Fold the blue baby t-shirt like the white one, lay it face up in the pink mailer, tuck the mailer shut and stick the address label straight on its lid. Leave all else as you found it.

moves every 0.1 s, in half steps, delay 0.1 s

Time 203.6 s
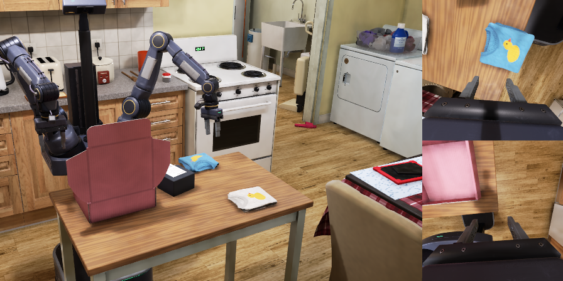C523 R351683654500600500413500450067e300597707 L508700748509599485436517575061e444598783

L516498512 B500491500
L515498510 B500491500
L513498508 B500491500
L511500509 B500491501
L509498509 B500492501
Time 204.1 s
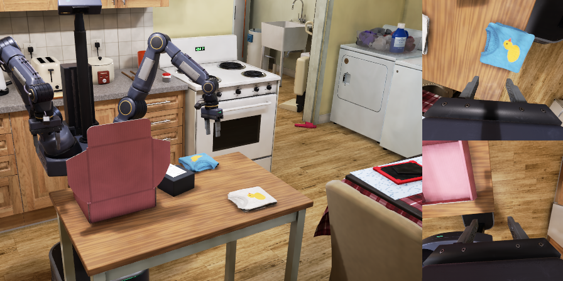C523 R346683652500600500413500450067e296597705 L508700748509599485436517575061e442598779

L511498511 B500493500
L511500509 B500494499
L509500507 B500494500
L509498507 B500494500
L507498507 B500495500
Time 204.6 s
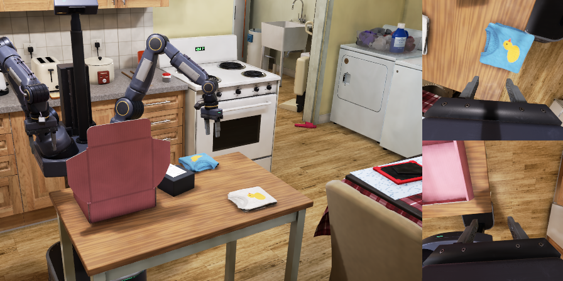C523 R343683650500600500413500450067e293597703 L508700748509599485436517575061e441599777

L505498505 B500496500
L505500505 B500496500
L505498505 B500497500
L503498504 B500497500
L503498504
